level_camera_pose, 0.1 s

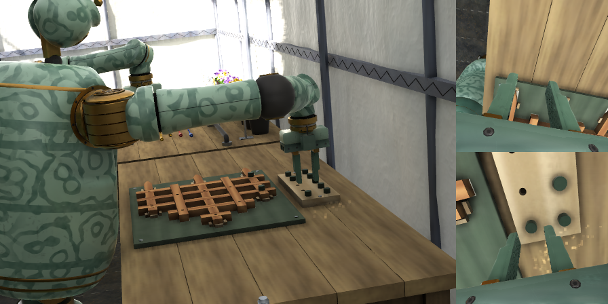R 149 460 1635, 0 100 0, 99 0 16, 31. L -275 358 1992, 0 100 0, 99 0 15, 37. Base. Camera 515, -2 23 97, 99 10 0
R537615659500600500599500516031 L431589748500600500599500515037 B500500500

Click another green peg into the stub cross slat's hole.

R537616659500600500599500516031
